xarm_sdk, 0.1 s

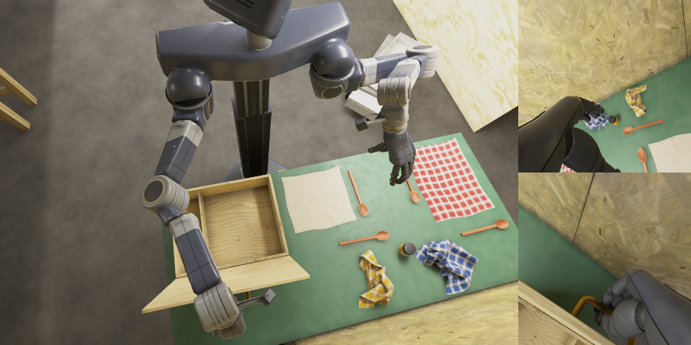R 641 -205 1241, -46 -1 -89, 89 0 -46, 0, tips 16 40 124, 22 50 125, 5 47 123, -12 48 121, -28 53 109. L 373 305 1293, 0 0 -100, -97 -24 0, 96, tips 15 12 123, 21 -106 124, 4 -106 125, -13 -107 122, -28 -104 102. Base. Camera 626 -132 2060, -38 8 -92, 22 97 0
right.set_servo_cartesian([640.9, -205.4, 1241.4, -152.6, 0.5, 90.0])
right.set_gripper_position(0)
right.move_thumb(15.8, 40.0, 123.7)
right.move_index(22.3, 49.8, 125.1)
right.move_middle(5.3, 47.0, 122.7)
right.move_ring(-12.1, 48.4, 121.0)
right.move_little(-27.9, 53.4, 108.9)
left.set_servo_cartesian([372.7, 305.2, 1292.7, 180.0, 0.1, -76.2])
left.set_gripper_position(850)
left.move_thumb(15.1, 12.0, 123.1)
left.move_index(21.1, -105.7, 124.2)
left.move_middle(4.0, -106.2, 125.3)
left.move_ring(-12.5, -106.9, 121.6)
left.move_little(-28.1, -104.4, 102.2)
base.move(0.0, 0.0, 0.0)

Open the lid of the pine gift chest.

right.set_servo_cartesian([641.6, -204.4, 1237.9, -152.4, 0.5, 89.7])
right.set_gripper_position(3)
right.move_thumb(15.8, 37.0, 123.7)
right.move_index(21.3, 53.8, 125.1)
right.move_middle(5.4, 51.0, 122.7)
right.move_ring(-12.1, 53.4, 121.0)
right.move_little(-28.6, 55.5, 108.6)
left.set_servo_cartesian([372.8, 305.5, 1292.7, 179.9, 0.1, -76.2])
base.move(0.0, 0.1, 0.0)
